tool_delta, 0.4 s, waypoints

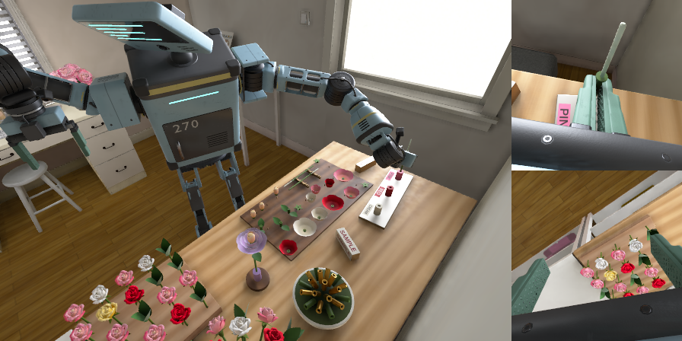R -531 348 533, 0 100 0, 93 0 37, 110. L 530 648 820, 66 49 57, 66 -1 -75, 4. Base. Camera 780, -6 63 77, 100 9 0

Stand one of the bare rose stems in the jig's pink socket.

R500501500500500500500 L491500505500499500496 B500500500
